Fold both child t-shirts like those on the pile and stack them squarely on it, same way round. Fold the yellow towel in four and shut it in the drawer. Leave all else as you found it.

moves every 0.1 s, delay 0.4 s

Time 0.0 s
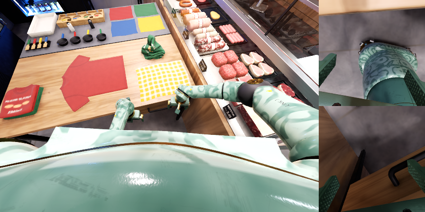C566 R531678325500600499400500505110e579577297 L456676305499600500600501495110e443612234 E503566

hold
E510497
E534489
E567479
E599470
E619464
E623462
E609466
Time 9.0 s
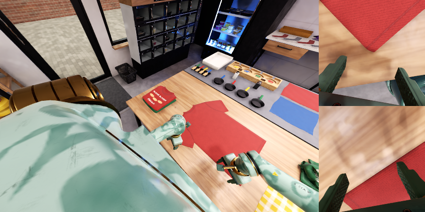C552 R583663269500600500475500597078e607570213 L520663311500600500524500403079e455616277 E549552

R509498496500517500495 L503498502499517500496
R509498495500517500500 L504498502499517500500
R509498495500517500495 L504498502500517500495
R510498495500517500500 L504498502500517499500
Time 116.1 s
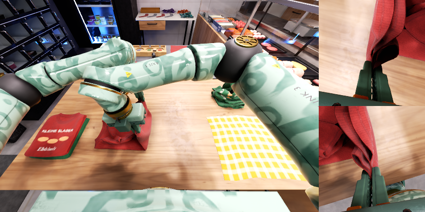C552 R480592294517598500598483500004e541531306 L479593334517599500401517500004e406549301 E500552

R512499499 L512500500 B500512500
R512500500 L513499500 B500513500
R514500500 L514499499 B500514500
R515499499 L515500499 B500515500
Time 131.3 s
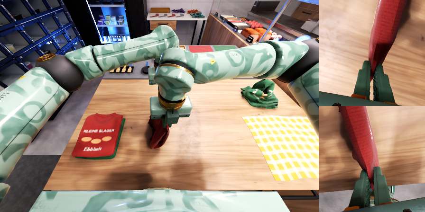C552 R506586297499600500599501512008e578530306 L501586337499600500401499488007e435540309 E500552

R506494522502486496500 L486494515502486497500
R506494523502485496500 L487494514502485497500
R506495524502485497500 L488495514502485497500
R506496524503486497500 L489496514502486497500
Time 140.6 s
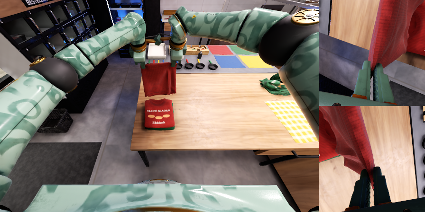C552 R517580385500592538499462592007e564522309 L477580385500593538500538407006e431543310 E500552

R496519504502499500500 L496520502502499501500
R497520497502499500500 L498520495502499500500
R499518490502499500500 L499519488
R500516485502500500500 L499516484502499500500
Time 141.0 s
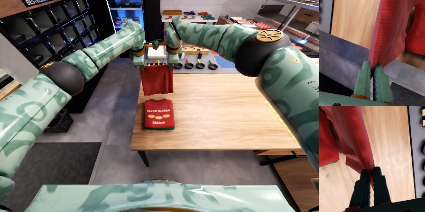C552 R514588392499592539498461592007e554530310 L474588391499592539502539408006e434546310 E500552

R501511481502500500500 L500512480
R501508478502500500500 L501508477502500500500
R502506477502500500500 L502506477502500500500
R502506477502500500500 L502507477
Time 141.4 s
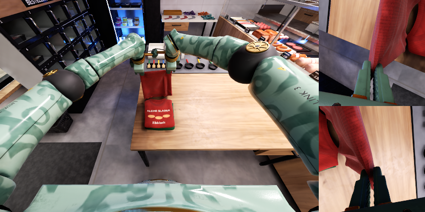C552 R513597391498591541496459591007e555535310 L473597390498591542503542409006e431552308 E500552

R502507478502499500500 L502507477501500500500
R502509478502499500500 L502508478502500500500
R501509478 L501510478
R501509480501500500500 L501510479501500500500e489504495
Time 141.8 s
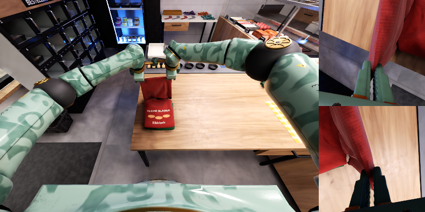C552 R513601383498589545497455589007e565532310 L473601381498589545504545411006e422557306 E500552

R502511480502500500500 L501511479501500500500
R501511479 L501511480501500500500
R501511479501500500500 L501511479501500500500
R502512480 L501511480502500500500
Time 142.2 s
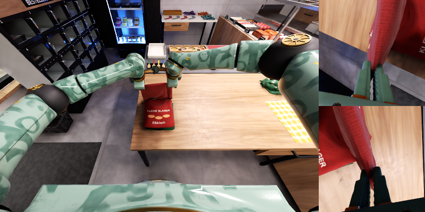C552 R514605373497588547496453588007e572531309 L474605371498588547503547412006e416560303 E500552

R502513480502500499500 L501512480
R501513481 L501513480501500500500
R501513481501500500500 L501513480502500500500
R502514481501500500500 L501514481
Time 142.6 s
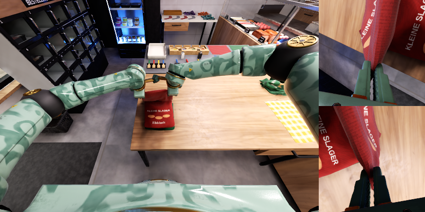C552 R514610364497587550497450587007e575532309 L474610362498587549503549413006e411563301 E500552

R502515482502500500500 L502515482501499501500
R501515483502500500500 L502515482502499501500
R501515483502500500500 L501515483502500500500
R501516483 L500516483
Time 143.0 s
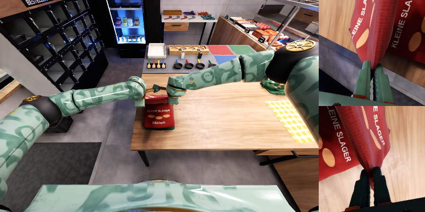C552 R515616356498586552496448586007e577534308 L475616354498585552503552415006e409567298 E500552

R501517483502500500500 L501516483501500500500
R501516483 L502516483502500500500
R501516483501500499500e495508501 L501516483502500500500
R501517483501500499500e485498503 L501516483
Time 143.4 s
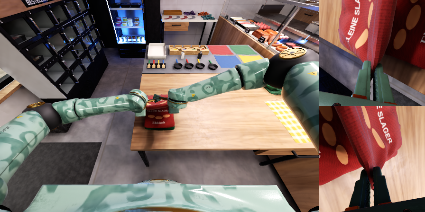C552 R516623348497584554497446584007e577538308 L476623346497584554503554416006e408572295 E500552

R500517484501500500500e471485505 L501517483501500500500
R500516485501500500500e461479505 L501516484
R501513487e463482503 L500514487
R501509491e471487501 L500509491
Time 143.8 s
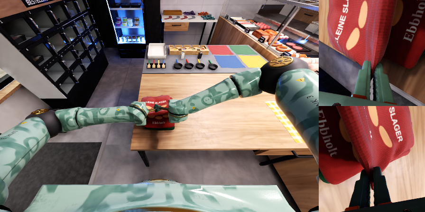C552 R516630341498583556497444583007e576542308 L476630339497583556503556417006e407577292 E500552

R501504496500500500500e484492500 L500504495
Re495497500
hold
R500500499
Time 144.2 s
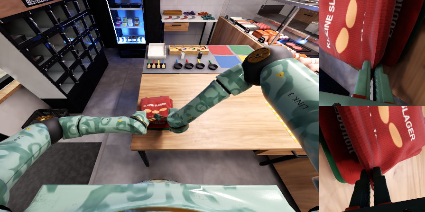C552 R516638334498582557497443582007e562535310 L477638333497582557503557418006e408582289 E500552

hold
hold
hold
R500500499 L500500499
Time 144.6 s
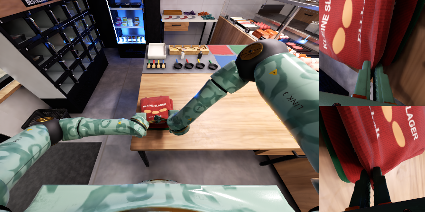C552 R517638333497582557497443582007e558533310 L477638331498582557503557418006e407582288 E500552

hold
hold
hold
L500500500
L500500500501500500500
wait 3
R501497499500501500500 L500498500500501500500
R502495498500503500500 L502495502499503500500
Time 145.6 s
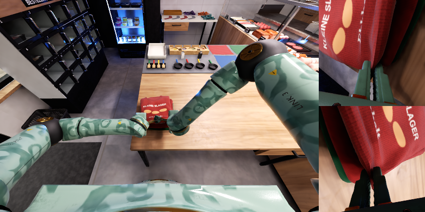C552 R517638333497582557497443582007e558533310 L477638331498582557503557418006e407582288 E500552

R504493496499505500500 L504493503499504500500
R506492494498505500500 L505492503499505500500
R507492494498506500500 L506491503498506500500
R507492494498506500500 L507492502498506500500e500489506
R506494493498505500500 L506494500499505500500
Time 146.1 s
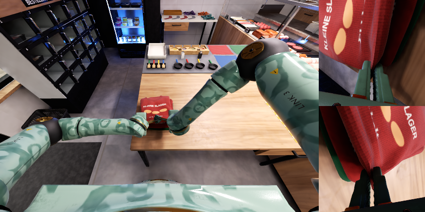C552 R517637333499582557498443582007e558532310 L477637332499582557501557418006e407581288 E500552

R505497492499504500500 L505497497499504500500
R502502492 L503502495
R500506494 L501506494
R500509496501499499500 L500509494501499500500
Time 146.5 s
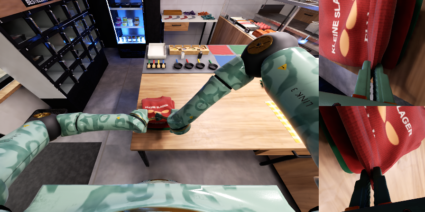C552 R520634330503584554506446584007e560530310 L480634333503584555494555416006e407578291 E500552

R500509497501498499500 L499509494501498500500
R500506498501498500500 L499507495501498500500
R500504498 L500504496
R500502498 L500503498
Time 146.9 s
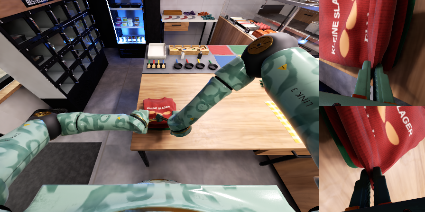C552 R521635327505584553509446584007e560531310 L481635331505584554491554416006e407578291 E500552

R500501499
hold
L500499499
hold
